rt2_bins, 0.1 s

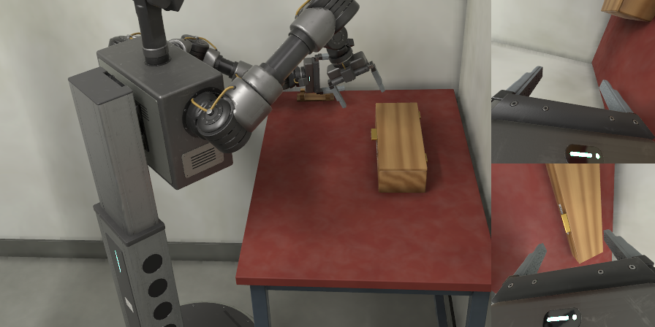R 596 -159 215, 31 -28 -91, 68 -61 42, 110. L 747 104 140, 84 -55 0, 0 0 -100, 110. Base. Camera -617 -1453 1190, 43 71 -56, 82 -57 -9

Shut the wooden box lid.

1 128 128 128 128 128 128 0 128 128 128 128 128 128 0 128 128 128
